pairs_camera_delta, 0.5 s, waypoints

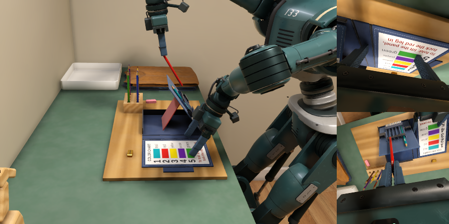R -16 -200 1081, 14 89 43, 7 42 -90, 7. L 71 95 1031, -51 79 33, 6 42 -91, 109. Base. Camera 545, 3 -91 -42

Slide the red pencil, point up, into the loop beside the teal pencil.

R: position x=-14 y=+25 z=-28 rotation rx=-0.1 ry=+0.8 rz=-1.7 grip=-7 | L: position x=+0 y=+7 z=+2 rotation rx=+0.0 ry=+0.3 rz=-0.6 grip=+1 | base forward=+0 left=+0 turn_left=+0.0
